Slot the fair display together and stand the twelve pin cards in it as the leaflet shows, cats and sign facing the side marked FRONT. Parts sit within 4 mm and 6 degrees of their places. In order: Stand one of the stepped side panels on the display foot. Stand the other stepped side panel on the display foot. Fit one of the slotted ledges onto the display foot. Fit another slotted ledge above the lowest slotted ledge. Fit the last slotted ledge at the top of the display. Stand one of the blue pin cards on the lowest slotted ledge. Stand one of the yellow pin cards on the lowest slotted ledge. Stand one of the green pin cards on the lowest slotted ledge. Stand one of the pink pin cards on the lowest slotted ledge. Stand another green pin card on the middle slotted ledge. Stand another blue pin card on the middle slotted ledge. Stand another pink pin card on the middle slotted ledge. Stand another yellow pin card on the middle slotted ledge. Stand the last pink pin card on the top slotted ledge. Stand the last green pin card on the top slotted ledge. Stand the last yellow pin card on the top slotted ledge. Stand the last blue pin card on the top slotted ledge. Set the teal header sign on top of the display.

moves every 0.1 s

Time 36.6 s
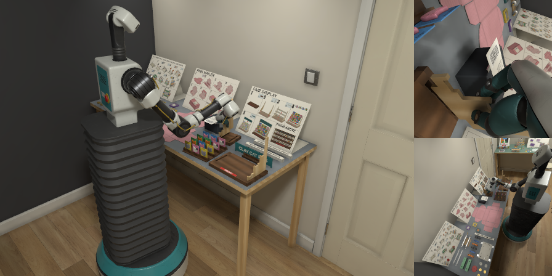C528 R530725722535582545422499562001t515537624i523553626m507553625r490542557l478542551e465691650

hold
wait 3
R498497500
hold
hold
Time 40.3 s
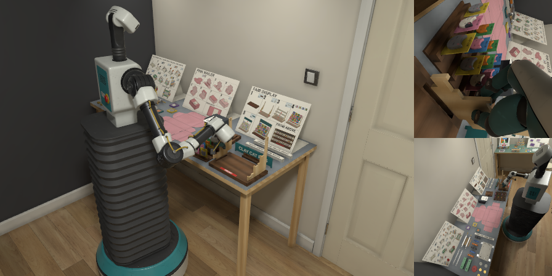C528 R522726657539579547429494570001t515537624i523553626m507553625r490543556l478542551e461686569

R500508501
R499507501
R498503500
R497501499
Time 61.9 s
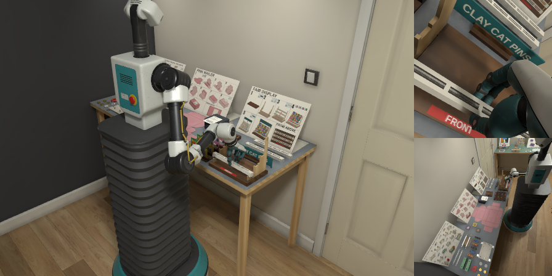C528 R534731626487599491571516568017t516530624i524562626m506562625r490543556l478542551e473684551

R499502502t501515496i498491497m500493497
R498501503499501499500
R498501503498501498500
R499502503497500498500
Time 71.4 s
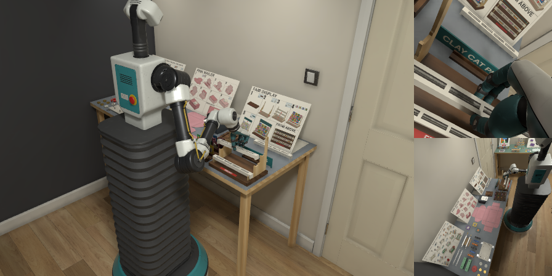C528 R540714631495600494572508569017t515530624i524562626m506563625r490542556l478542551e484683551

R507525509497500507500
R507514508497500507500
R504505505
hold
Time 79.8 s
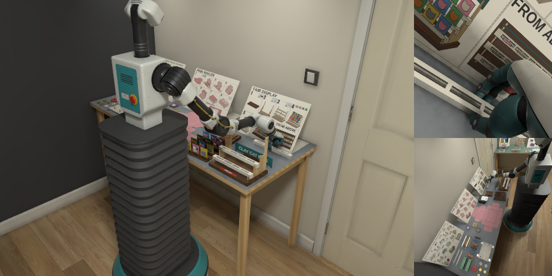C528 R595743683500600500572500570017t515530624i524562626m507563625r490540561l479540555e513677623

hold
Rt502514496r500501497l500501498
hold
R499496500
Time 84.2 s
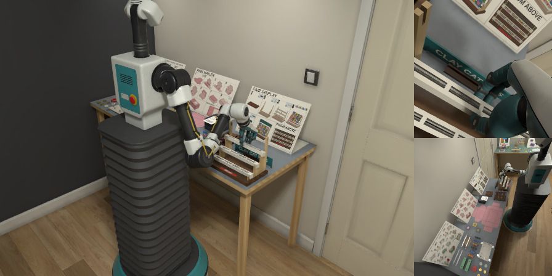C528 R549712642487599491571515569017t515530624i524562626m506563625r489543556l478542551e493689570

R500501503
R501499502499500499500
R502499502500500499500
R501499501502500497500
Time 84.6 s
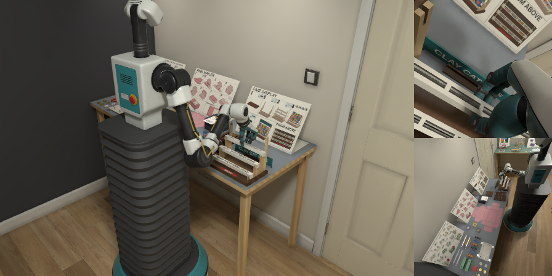C528 R550713642489599490571515569017t515530624i524562626m506563625r489543556l478542551e492690572

R500500500506500494500
R497501498508500492500
R496502498509500491500
R496502498507500493500
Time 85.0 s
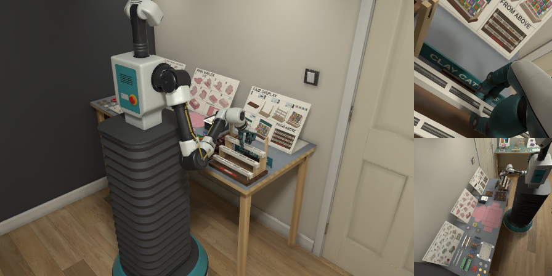C528 R550714641499600500572501570017t515530624i524562626m506563625r489543556l478542551e487689565

hold
R499500500
hold
R499500501
hold
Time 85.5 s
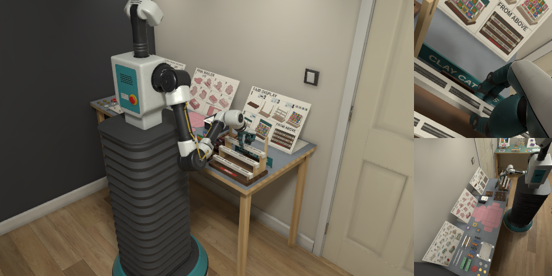C528 R550714641501600502572498570017t515530624i524562626m506563625r489543556l478542551e485688562

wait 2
R499498501t501511497i499493498m500495499
Rt500504499i500497499m500498499
Rt500499500i500501500m500501500
Rt500497500i500503500m500503500
Rt500495500i500505500m500505500
Rt500495500i500506500m500505500r500499502l500500502
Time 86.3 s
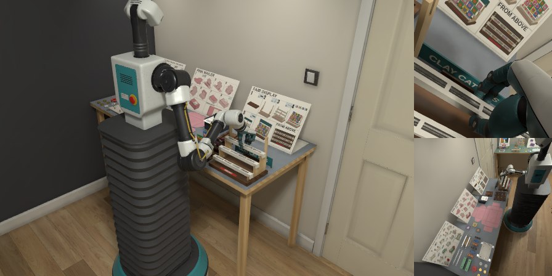C528 R550714641501600502572498570024t515527624i524566626m506566625r489543556l478542551e485688562

Rt500497500i500504500m500503500r500498506l501498505
Ri499501500r500499504l501497506
R500499502r501497504l500499503
R501499503t500501500r501498504l500500502
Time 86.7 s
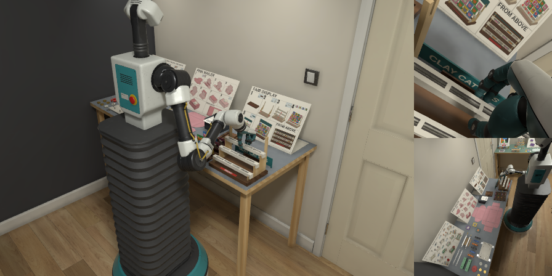C528 R550714641501600502572498570030t515524624i523569626m506569625r490541561l478540556e485688562

Rl500500502
Rr500500502
Rr499501502l501499502
hold
hold
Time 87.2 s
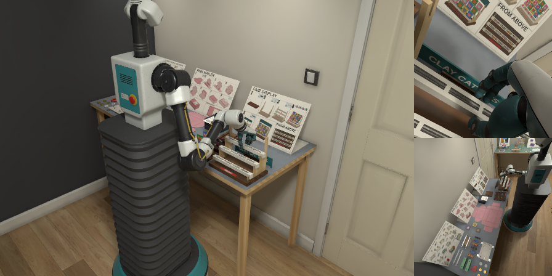C528 R550714642501600502572498570029t515525624i523569626m506569625r490540565l479539559e485688563

R499493501r500500501
R499485501t500505500i500494500m500495500
R499476502
R499471501t500505500i500493500m500495500
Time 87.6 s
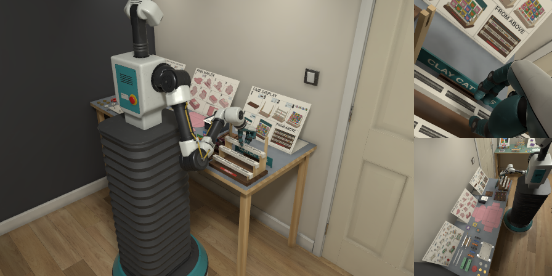C528 R550710642501600502572498570021t515529624i523565626m506565625r490540566l479539559e488688562

R499473501t500501500i500498500m500499500
R499479501t500505499i500496499m500497499r500501499
R499489502t500502500i500499500m500498500r500501500
R500495502t500504499i500497499m500497499
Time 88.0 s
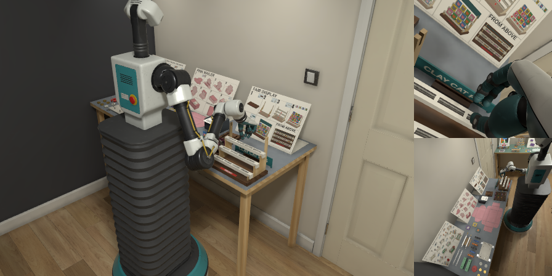C528 R550702642501600502572498570014t515533624i523560625m506562625r490540566l479539559e493685561

Rt501508497i500496498m500496498r500500497l500500498
Rt500499500i500501500m500499500r500499500l500500501
R499499501t499497501m500501501r500500501l500500501
B499501500
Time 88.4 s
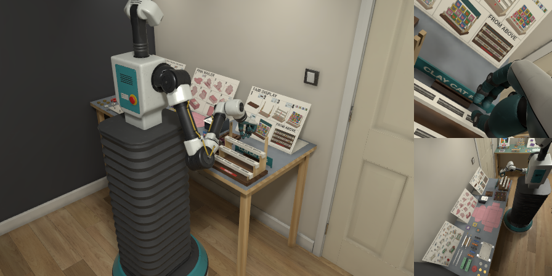C528 R550701642501600502572498570011t515534624i523560625m506560625r490540565l479539560e494685561

B496506500
B491513500
B485520500
B480526499
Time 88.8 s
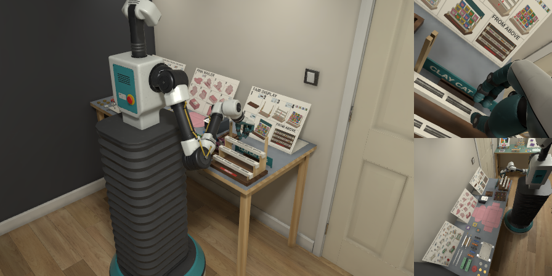C528 R545702642500600502572498570013t515533624i523561625m506561625r490540566l479539560e487686562

B476532499
B473536499
B471540500
B469543499
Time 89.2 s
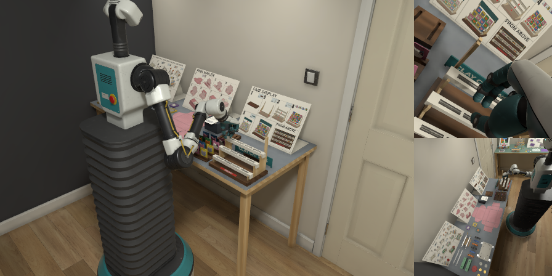C528 R525701643501600502572498570013t515533624i523561625m506561625r490540566l479539560e469686563

B467545499
B466546499
B466545499
B467544499
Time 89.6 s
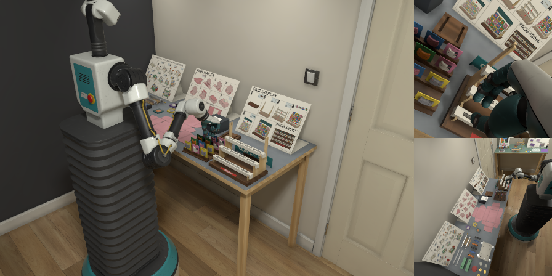C528 R501701645501600502572498569013t515533624i523561625m506561625r490540566l479539560e445685564

B469542500
B472538500
B475533499
B479528499
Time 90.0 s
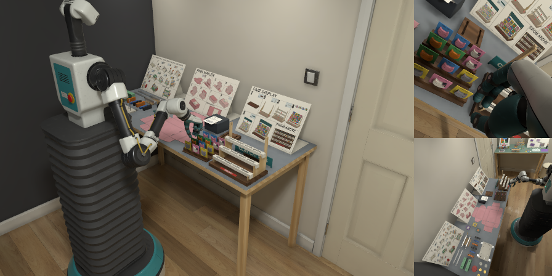C528 R481701646501600502572498569013t515533624i523561625m506561625r490540566l479539560e425685565

B484523500
B488516500
B493509500
hold
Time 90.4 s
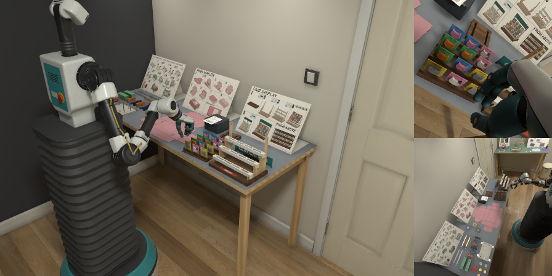C528 R472701646501600502572498569013t515533624i523561625m506561625r490540566l479539560e416685566

hold
hold
hold
hold
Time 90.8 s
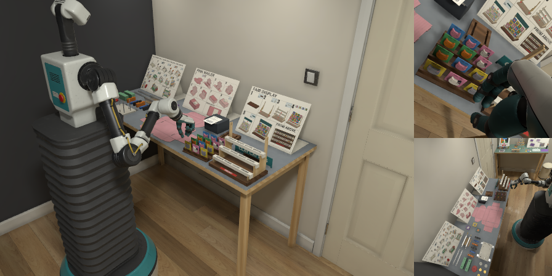C528 R473702646501600502572498569013t515533624i523561625m506561625r490540566l479539560e416685566

R501501508
R507506514501499501500
R515512524502498502500
R521517531503497502500
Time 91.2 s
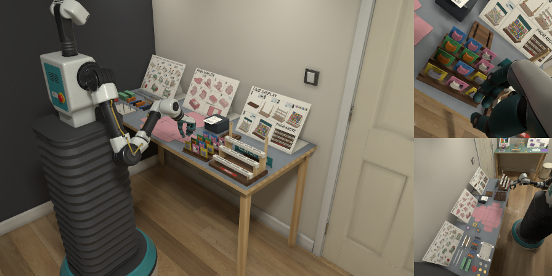C528 R475704650499600503571498570013t515533624i523561625m506561625r490540566l479539560e415688572

R525520538504497502500
R526521541504496502500
R527522543504496502500
R527522542504497502500
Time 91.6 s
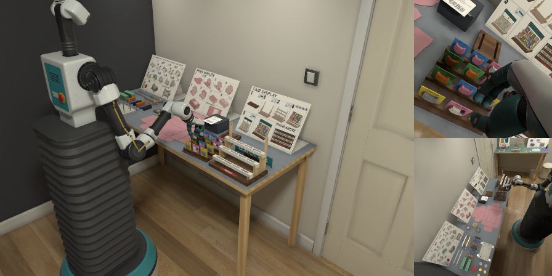C528 R485712666496600508568497573013t515533624i523561625m506561625r490540566l479539560e418691590

R525522539504497502500
R521521533504497501500
R514519522503498500500
R507516511
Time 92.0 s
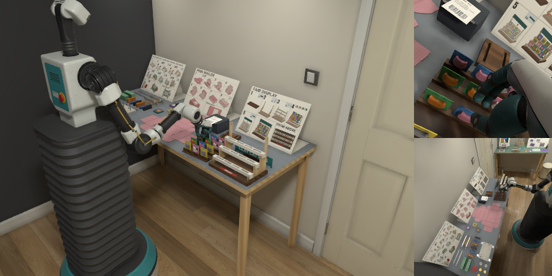C528 R494721679493599512565496576013t515533624i523561625m506561625r490540566l479539560e422690604

R501509503
R499503500
hold
hold
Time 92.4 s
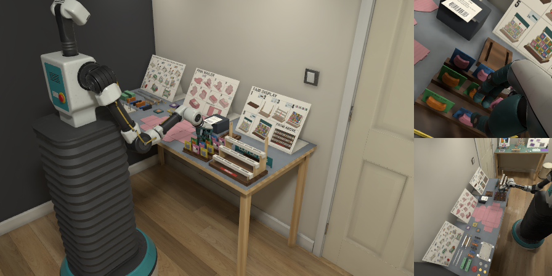C528 R494724679493599513565495576013t515533624i523561625m506561625r490540566l479539560e422690604

hold
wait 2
R498498499
hold
hold
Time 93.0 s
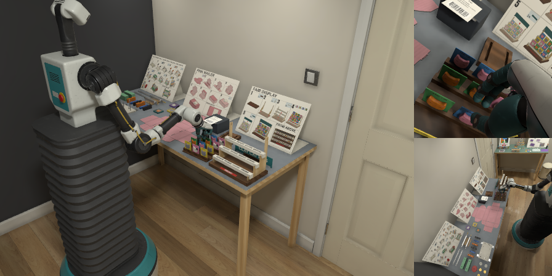C528 R494724679493599513565495576013t515533624i523561625m506561625r490540566l479539560e421690604

hold
R500504500
R501510500t500505500i500495500m500495500
R501514500
R500512500i500494500m500495500
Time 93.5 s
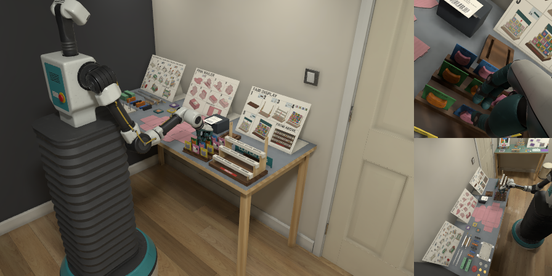C528 R495727679493599513565495576007t515536624i523558626m506557625r490540566l479539560e421690604

R499507500t500504500i500494500m500495500
Rt500504500i500494500m500495500
R499495500t500504500m500496500
R499489500t500501499i500498499m500499499
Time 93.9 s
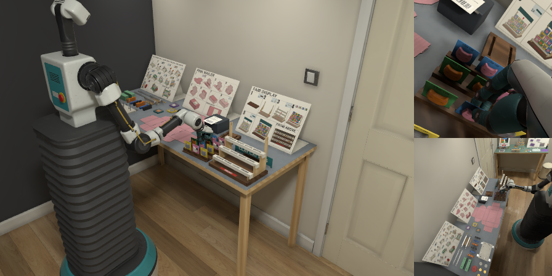C528 R495729679493599513565495576000t515539625i524552626m506553626r490540566l479539560e421690604

R499481500t501506497i499497498m500498498r500500498l500500498
R499476500r500500497l501500497
R499481500t501507498i499496499r500500497
Rm499497499r500500497l501501497
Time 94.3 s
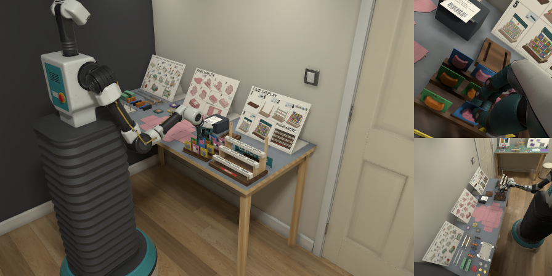C528 R495722679493599513565494576000t515539624i524552625m507553625r490540563l479539557e422690604

Rr500500497
Rr500500497l500500498
Rr500501497l500500498
R500496497t501509497i499496498m500496498l500500498
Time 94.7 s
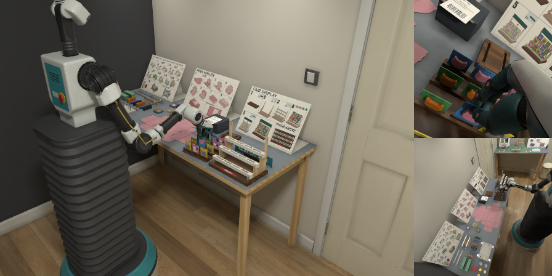C528 R495722679493599513565495576000t515539624i524551626m506552625r490541559l479540554e422690604

R501492490t501510497i499495498r500501498l500501498
R504485479500501499500r500501498l500501498
R507478467500502499500
R510473459499502499500
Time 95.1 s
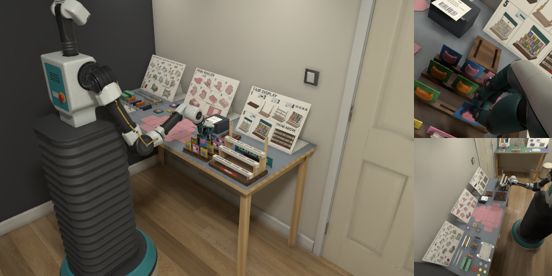C528 R497716670494599513566494575000t515540624i524551626m506552625r490542557l478541552e425689596

R514472453499502498500r499501498l500501499
R518475453499503498500
R522479453499503498500
R527484455499503498500
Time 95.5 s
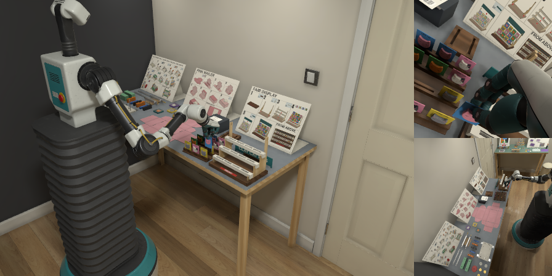C528 R505708651498599511569493572000t515540624i524551626m506552625r490543556l478542551e435678572

R533489456
R537495458499503499500
R541500460499503498500
R543503462499503498500
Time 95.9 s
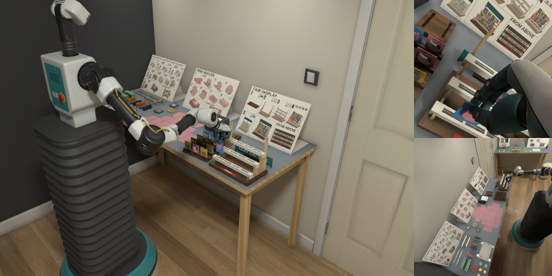C528 R520707635500599510571493570000t515540624i524551626m506552625r490543556l478542551e445661557

R543505464500502498500
R543505464500503498500
R543505464499503497500
R542506464499503497500
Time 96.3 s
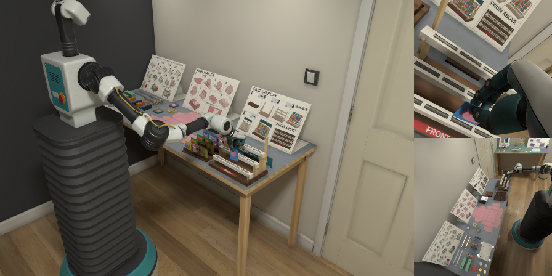C528 R537709621503599510573491567000t515540624i524551626m506552625r490543556l478542551e449655557

R539508467499502498500
R529511475499502498500
R517513486
R505512495
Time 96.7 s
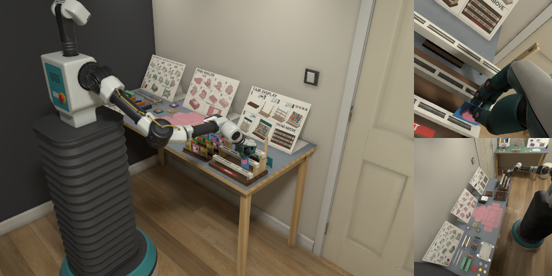C528 R548714612505599509574490566000t515540624i524551626m506552625r490543556l478542551e452657564

R500506499
hold
hold
hold
R498499500499502499500
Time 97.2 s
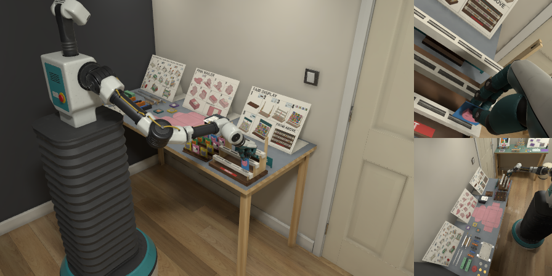C528 R548716612505599509574490566000t515540624i524551626m506552625r490543556l478542551e452658565

R498501500499503499500
R498502500
R498502501500501499500
R499502501
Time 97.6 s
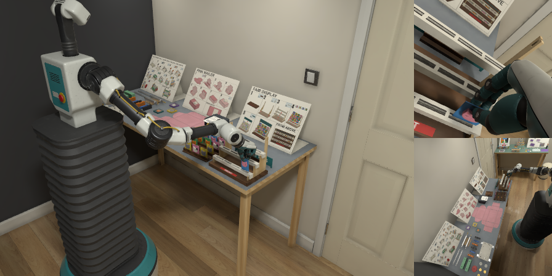C528 R548717611506599508576490564000t515540624i524551626m506552625r490543556l478542551e451659565

R498502501
R498500502
R496499502
R496499503
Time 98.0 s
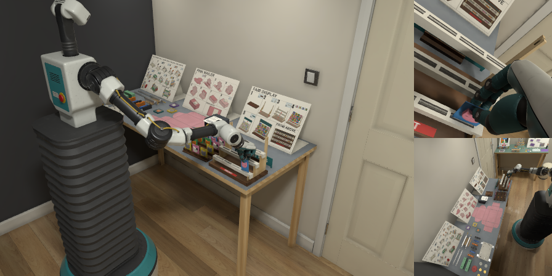C528 R547718612507599508576490564000t515540624i524551626m506552625r490543556l478542551e451660566

hold
R499499500503500503500
R501500497505500505500
R503502496506500506500
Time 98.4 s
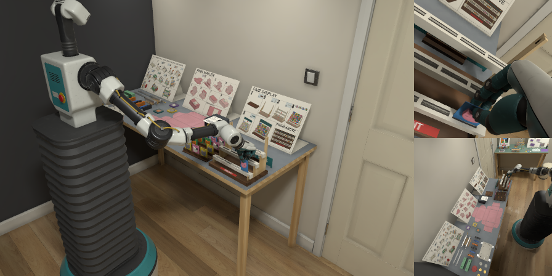C528 R547718612503599511577490564000t515540624i524551626m506552625r490543556l478542551e452659566

R502504497505500504500
R501505498503500503500
R500504498502500502500
hold
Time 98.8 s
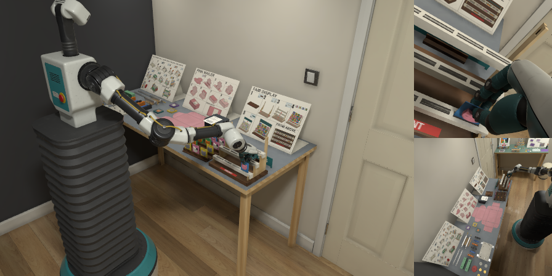C528 R548721611499599516577491563000t515540624i524551626m506553625r490543556l478542551e454659570

hold
hold
hold
Rt502507498m500497499
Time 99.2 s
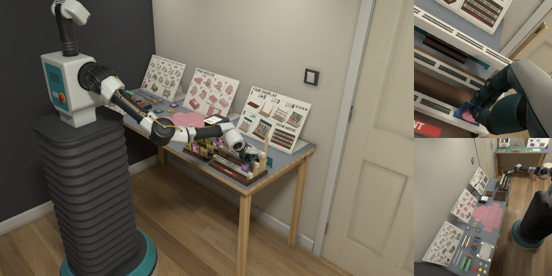C528 R548721611498599517577490563000t515540624i524551626m506553625r490543556l478542551e454659570

R498497500t501502499i499499499m500499499
Rt500499500i500501500m500501500
Rt500497500i500503500m500503500
Rt500495500i500505500m500505500
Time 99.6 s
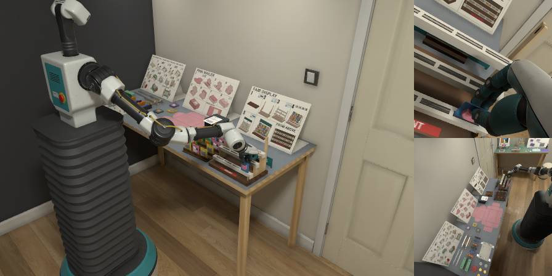C528 R548721611498599517577491563002t515537624i524553625m506555625r490543556l478542551e454659570

Rt500493500i500509500m500507500r500500503l501498502
Rt500496500i500507500r500499504l500499503
Rr500498507l501498506
Rr500499504l500499504
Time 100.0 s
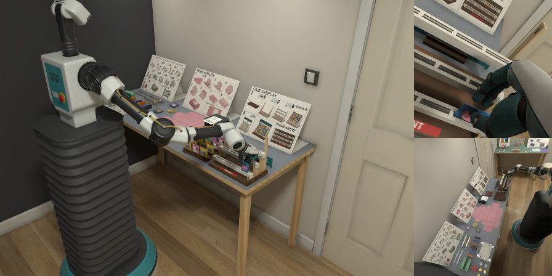C528 R548721611498599517577491563013t515533624i524561625m506561625r490541562l478540556e454659570

Rr500500504l500500502
Rr500500502l500500502
Rr500500502
Rr500500502
Rl501500501
Rr500499501l501500501
R498493501
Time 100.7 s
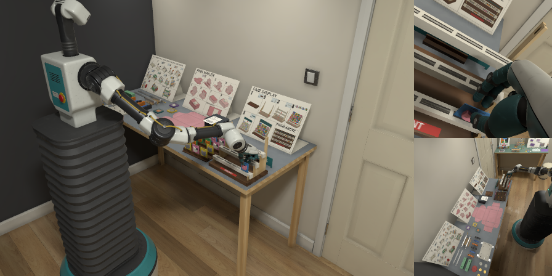C528 R548721611498599517577491563014t515533624i524561625m506561625r490541566l479539559e454659570

R498486501
R493480504500499501500
R485479512502497503500
R475485522503496504500
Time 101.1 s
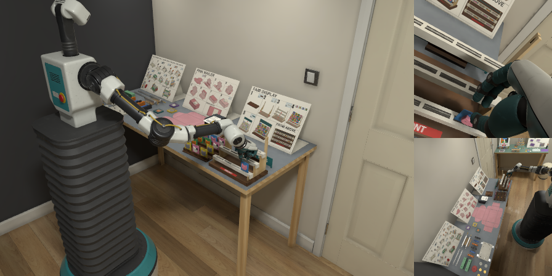C528 R546715612497598517576491564014t515533624i524561625m506561625r490540566l479539559e454657566

R467494531503496504500
R461501536502496504500
R458504539502496504500
R457505540503496504500
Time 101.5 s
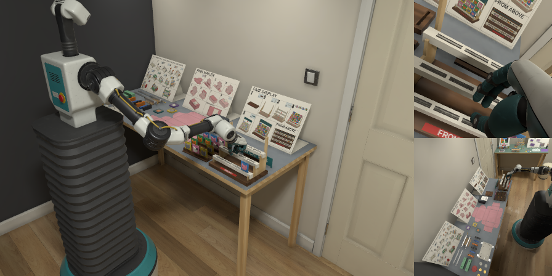C528 R532715625491598520573493568014t515533624i524561625m506561625r490540566l479539559e449659561

R458505539503496504500
R459505539503496504500
R459504540503495503500
R459504539503495503500
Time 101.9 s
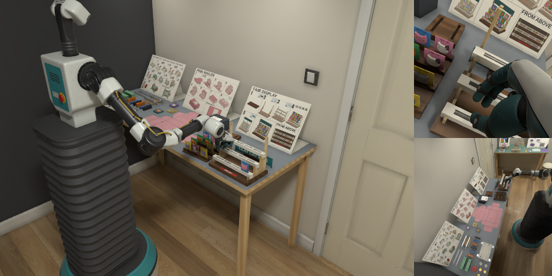C528 R517717640485596523570494571014t515533624i524561625m506561625r490540566l479539559e444666563

R458504539502496504500
R459505538502496504500
R462505536502496504500
R471508528502497503500
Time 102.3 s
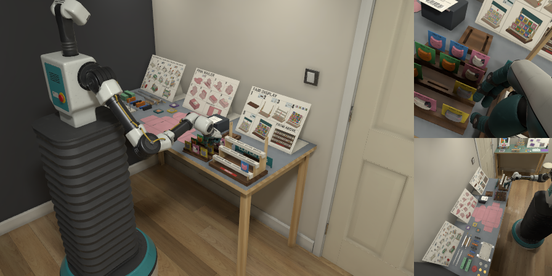C528 R501719655479595525566495575014t515533624i524561625m506561625r490540566l479539559e436677570

R482511517
R492511507
R497506502
hold
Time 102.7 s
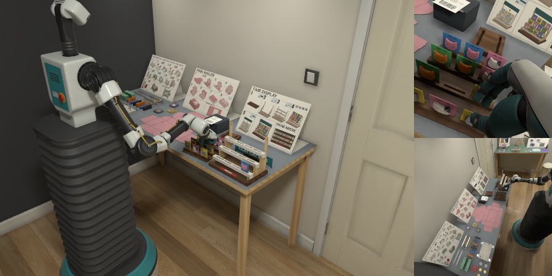C528 R497723659477594526565495576014t515533624i524561625m506561625r490540566l479539559e433681575

hold
hold
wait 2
R500499501
hold
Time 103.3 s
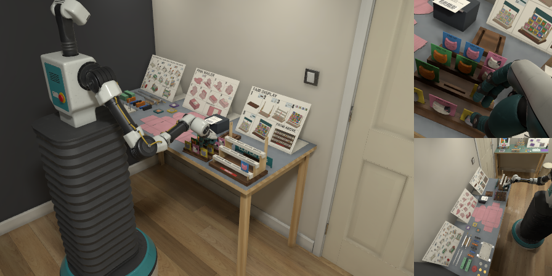C528 R497724659477594526565495576014t515533624i524561625m506561625r490540566l479539559e432681575

hold
R499499500
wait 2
R500505500
R500511500t500504500i500495500m500495500
